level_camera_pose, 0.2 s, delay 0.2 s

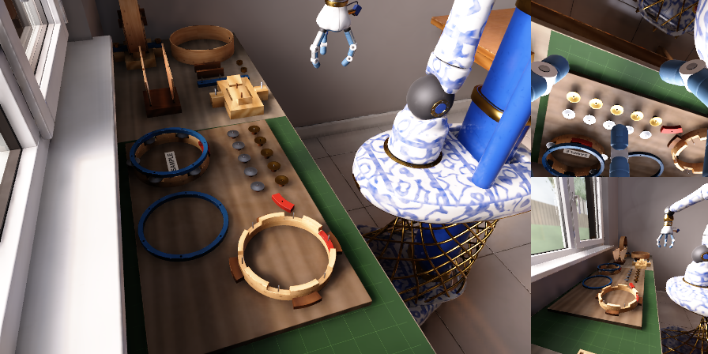R 187 485 1052, 0 100 0, 17 0 -99, 81, tips 0 -54 147, 40 23 147, -40 23 147. Base. Camera 758, 1 67 75, 100 -1 0
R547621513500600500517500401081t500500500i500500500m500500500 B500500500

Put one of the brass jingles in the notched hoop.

R546621513500600500517500401056t500517500i491495500m509495500 B555509574
